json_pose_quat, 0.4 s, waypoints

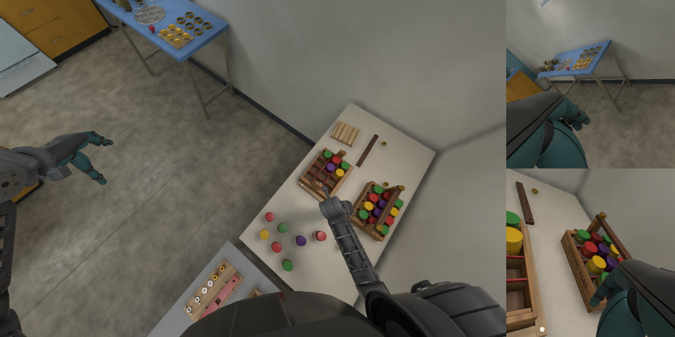R 239 -421 941, 0 -1 -100, -10 -99 1, 39, tips 15 10 124, 15 83 126, 6 44 74, -10 40 66. L 461 364 1351, 0 0 -100, -100 0 0, 96, tips 15 12 123, 21 -106 124, 4 -106 125, -13 -107 122. Base. Camera 213 -9 1781, 33 -6 -94, -18 -98 0
{"right": {"position": [0.239, -0.421, 0.941], "rotation": [0.003, 0.999, -0.050, 0.000], "gripper": 0.039, "thumb": [0.015, 0.010, 0.124], "index": [0.015, 0.083, 0.126], "middle": [0.006, 0.044, 0.074], "ring": [-0.010, 0.040, 0.066]}, "left": {"position": [0.461, 0.364, 1.351], "rotation": [0.000, 0.707, -0.707, 0.000], "gripper": 0.096, "thumb": [0.015, 0.012, 0.123], "index": [0.021, -0.106, 0.124], "middle": [0.004, -0.106, 0.125], "ring": [-0.013, -0.107, 0.122]}, "base": [0.000, 0.000, 0.000]}

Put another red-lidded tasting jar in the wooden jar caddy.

{"right": {"position": [0.131, -0.348, 0.930], "rotation": [0.003, 0.999, -0.050, -0.002], "gripper": 0.038, "ring": [-0.010, 0.040, 0.065]}, "left": {"position": [0.460, 0.363, 1.350]}}
